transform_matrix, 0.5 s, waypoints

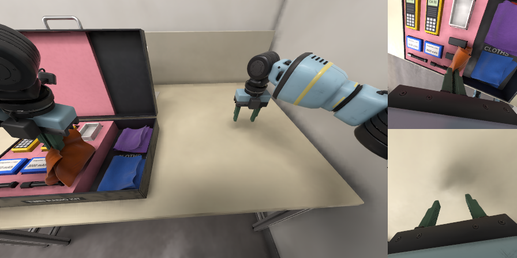R 630 -209 73, 0 0 -100, -3 -100 0, 61. L 415 343 169, -1 34 -94, 6 -94 -34, 4. Base. Head 0 45. Camera 217 0 422, 71 0 -71, 0 -100 0
right matrix: 1.000 -0.029 0.002 0.630 -0.029 -1.000 0.003 -0.209 0.002 -0.003 -1.000 0.073; gripper: 0.061
left matrix: 0.998 0.062 -0.014 0.415 0.063 -0.939 0.337 0.343 0.008 -0.337 -0.941 0.169; gripper: 0.004
base: 0.000 0.000 0.000
head: 0.000 0.787

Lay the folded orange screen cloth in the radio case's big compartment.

right matrix: 1.000 -0.029 0.002 0.630 -0.029 -1.000 0.003 -0.209 0.001 -0.003 -1.000 0.073
left matrix: 0.998 0.064 -0.013 0.424 0.064 -0.937 0.342 0.238 0.010 -0.342 -0.940 0.076; gripper: 0.000
